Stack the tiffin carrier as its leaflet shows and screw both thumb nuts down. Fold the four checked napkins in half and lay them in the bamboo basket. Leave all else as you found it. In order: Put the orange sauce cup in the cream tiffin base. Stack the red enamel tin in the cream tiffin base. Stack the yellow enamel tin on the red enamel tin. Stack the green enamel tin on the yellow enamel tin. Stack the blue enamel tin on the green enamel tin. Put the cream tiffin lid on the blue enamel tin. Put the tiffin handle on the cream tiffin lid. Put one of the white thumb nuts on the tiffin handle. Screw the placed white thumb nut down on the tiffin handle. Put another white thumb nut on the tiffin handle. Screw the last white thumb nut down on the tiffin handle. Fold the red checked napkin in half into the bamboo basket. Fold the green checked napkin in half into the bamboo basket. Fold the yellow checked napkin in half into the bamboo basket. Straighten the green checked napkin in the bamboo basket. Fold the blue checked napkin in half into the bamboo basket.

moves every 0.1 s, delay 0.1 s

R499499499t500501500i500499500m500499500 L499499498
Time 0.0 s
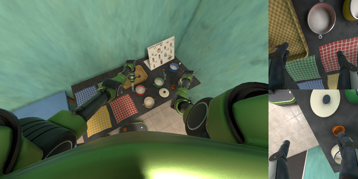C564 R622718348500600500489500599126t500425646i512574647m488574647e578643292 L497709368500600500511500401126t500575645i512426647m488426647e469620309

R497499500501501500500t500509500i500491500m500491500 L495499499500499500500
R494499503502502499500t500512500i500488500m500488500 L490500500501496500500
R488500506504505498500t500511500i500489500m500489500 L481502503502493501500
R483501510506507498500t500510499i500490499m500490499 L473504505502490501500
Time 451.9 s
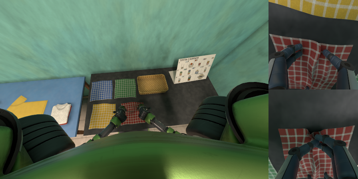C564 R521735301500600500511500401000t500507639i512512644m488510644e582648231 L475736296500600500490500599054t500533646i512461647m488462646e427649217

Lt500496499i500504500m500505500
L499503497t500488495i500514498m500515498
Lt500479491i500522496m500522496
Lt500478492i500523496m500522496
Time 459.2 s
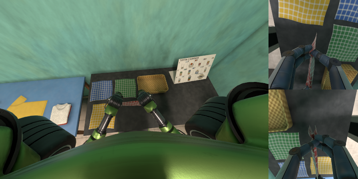C564 R518693317500600500511500401000t500508640i512512644m488510645e573651233 L471693312500600500489500599000t500502643i512489645m488490645e435651218

B501485500
B502473500
B503462500
B503452500
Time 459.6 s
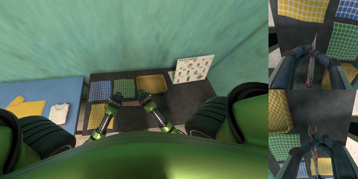C564 R520693317501600500510500401000t500508640i512512644m488510645e578651233 L473694312501600500490500599000t500502643i512489645m488490645e441651219

B503445500
B504441500
B504440500
B504440500
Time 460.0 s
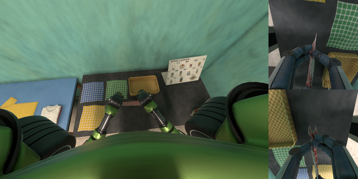C564 R518694317500600500510500401000t500508640i512512644m488510645e576651233 L471693312500600500490500599000t500502643i512489645m488490645e438651218

B504442499
B504446499
B503453500
B502461500
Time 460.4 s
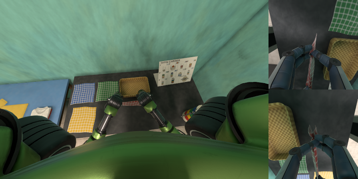C564 R518694317500600500511500401000t500508640i512512644m488510644e575651233 L470693312500600500489500599000t500502643i512489645m488490645e437651218

B502472500
B501483500
hold
hold
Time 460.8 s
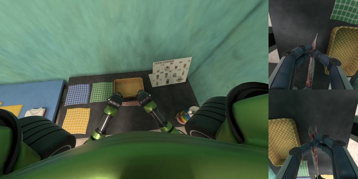C564 R517694317500600500511500401000t500508640i512512644m488510644e571651233 L470693311500600500489500599000t500502643i512489645m488490645e433651217

hold
hold
hold
hold
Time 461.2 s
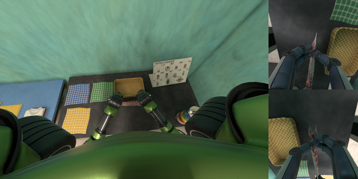C564 R519693317500600500510500401000t500508640i512512644m488510644e574651233 L471694312500600500490500599000t500502643i512489645m488490645e436651218

hold
hold
hold
hold
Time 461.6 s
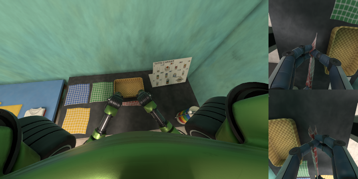C564 R518694317500600500511500401000t500508640i512512644m488510644e573651233 L471693312500600500489500599000t500502643i512489645m488490645e435651218

hold
hold
hold
hold
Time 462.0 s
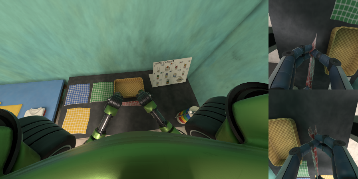C564 R518693317500600500511500401000t500508640i512512644m488510644e573651233 L471693312500600500489500599000t500502643i512489645m488490645e435651218

hold
hold
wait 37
R500500501 L500500501
R500501504 L499501504
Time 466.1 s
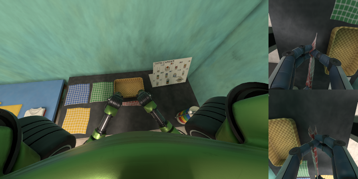C564 R518693317500600500511500401000t500508640i512512644m488510644e573651233 L471693312500600500489500599000t500502643i512489645m488490645e435651218

R499502507 L499503507
R498504510 L498504510
R498505514 L498505514
R497506517 L498506517
